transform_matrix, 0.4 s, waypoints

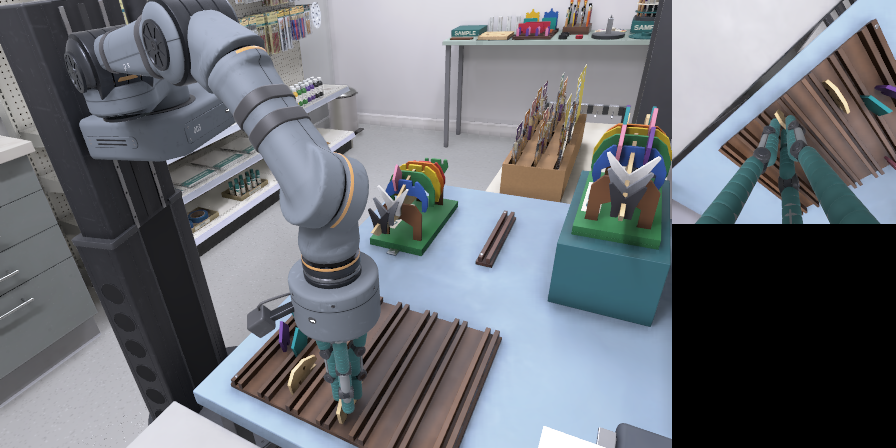R 540 -372 848, 0 0 -100, -98 19 0, 11. Base. Camera 696 -759 1342, -31 81 -49, 95 30 -9
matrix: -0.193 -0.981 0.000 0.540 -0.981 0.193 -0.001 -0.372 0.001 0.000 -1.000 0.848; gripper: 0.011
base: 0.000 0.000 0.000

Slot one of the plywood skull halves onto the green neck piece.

matrix: -0.193 -0.981 -0.001 0.541 -0.981 0.193 0.000 -0.352 0.000 0.001 -1.000 0.888; gripper: 0.000
